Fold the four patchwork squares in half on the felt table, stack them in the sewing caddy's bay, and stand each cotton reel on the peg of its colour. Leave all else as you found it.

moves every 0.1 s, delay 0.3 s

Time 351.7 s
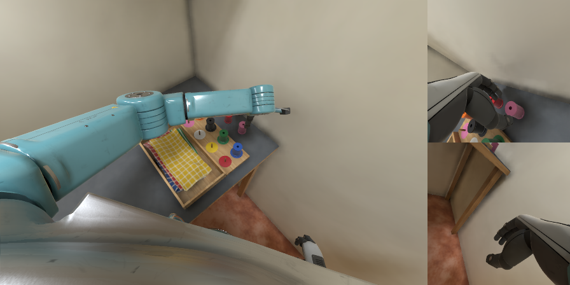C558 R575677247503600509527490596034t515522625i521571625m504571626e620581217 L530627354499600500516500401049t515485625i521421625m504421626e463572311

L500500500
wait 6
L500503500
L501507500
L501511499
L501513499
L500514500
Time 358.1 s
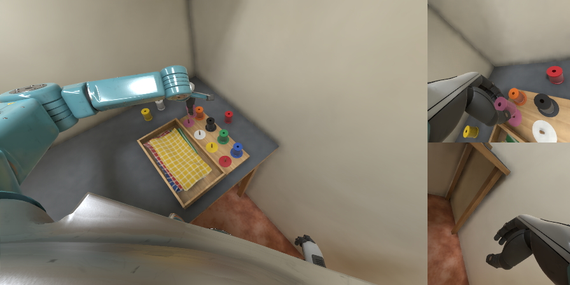C558 R575677247503600509527490596034t515522625i521571625m504571626e620581217 L479620362500600500508500400027t515476624i521433625m504434626e412567309

hold
hold
hold
hold
hold
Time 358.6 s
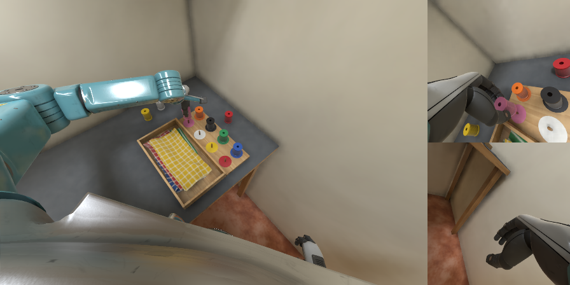C558 R575676246503600509527490596034t515522625i521571625m504571626e620581217 L474623363500600500508500400027t515476624i521433625m504434626e409566308

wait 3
L500502500
L500503499
L500504499
L500504500
L500505500
L500506500
L500506500
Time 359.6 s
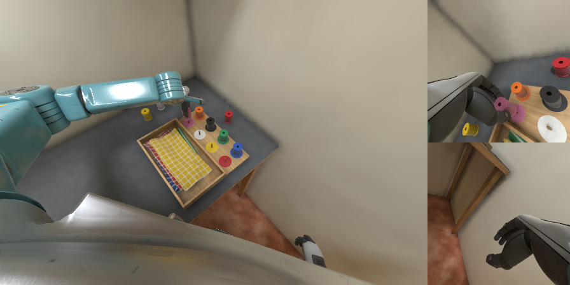C558 R575676246503600509527490596034t515522625i521571625m504571626e620581217 L475624362500600500508500400027t515476624i521433625m504434626e410566308

L500506500
L500506500
L500507500
L501508500m501506498
L500508500
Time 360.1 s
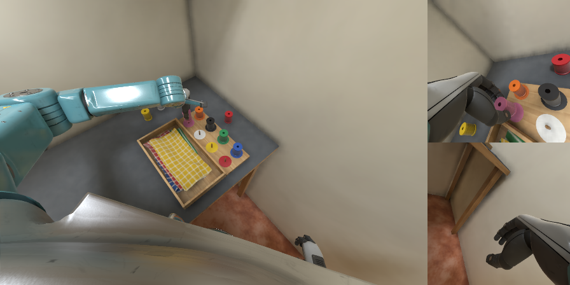C558 R575676246503600509527490596034t515522625i521571625m504571626e620581217 L475627362500600500508500400027t515476624i521433625m504434626e410568307

L500507500
L500507500
L500506500
L500504500
L500502500
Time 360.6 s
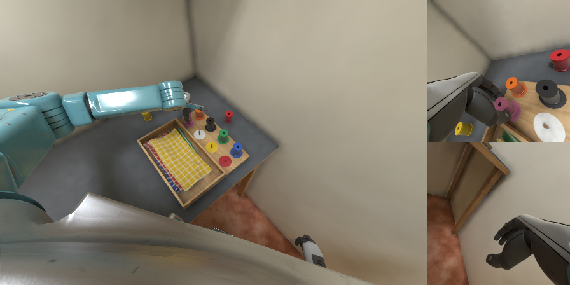C558 R575676246503600509527490596034t515522625i521571625m504571626e620581217 L475631362500600500508500400027t515476624i521433625m505434626e411569307

hold
hold
hold
Lt500494499i500503499m500503499
Lt500499500i500501500m500501500
Lt500501500i500499500m500499500
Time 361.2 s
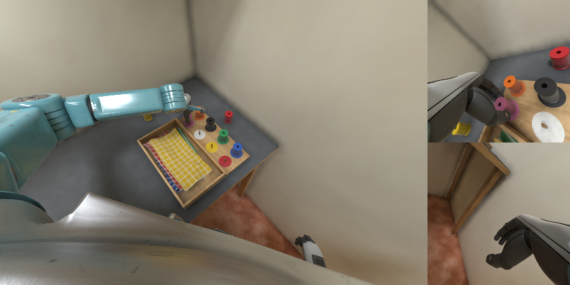C558 R575676246503600509527490596034t515522625i521571625m504571626e620581217 L475633362500600500508500400027t515476624i521433625m505434626e411570306

Lt500501500i500498500m500498500
Lt500502500i500497500m500497500
Lt500502500i500497500m500497500
Lt500508500i500492500m500490500
Lt500506500
